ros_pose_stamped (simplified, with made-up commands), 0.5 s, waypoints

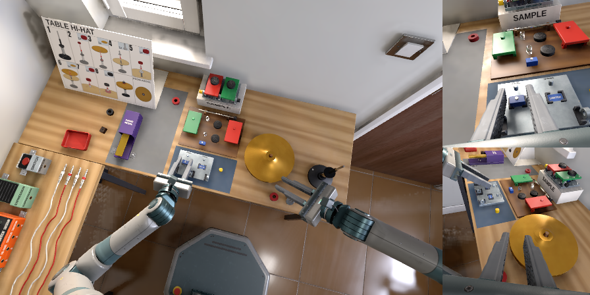R 491 -106 155, 34 72 -60, 90 -43 0, 26. L 509 261 38, 80 0 -60, 0 -100 0, 35. Base. Camera 313 74 1051, 27 6 -96, 25 -97 1
right_pose: {position: {x: 0.4914, y: -0.1060, z: 0.1547}, orientation: {x: -0.758, y: -0.476, z: -0.376, w: 0.239}}
right_gripper: {position: 0.0261}
left_pose: {position: {x: 0.5085, y: 0.2611, z: 0.0384}, orientation: {x: -0.895, y: 0.003, z: -0.445, w: 0.000}}
left_gripper: {position: 0.0346}
base: {forward: 0.0000, left: 0.0000, turn_left: 0.000}

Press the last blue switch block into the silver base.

right_pose: {position: {x: 0.4913, y: -0.1062, z: 0.1544}, orientation: {x: -0.758, y: -0.476, z: -0.376, w: 0.239}}
left_pose: {position: {x: 0.5118, y: 0.2594, z: 0.0610}, orientation: {x: -0.896, y: 0.001, z: -0.444, w: -0.002}}
left_gripper: {position: 0.0306}
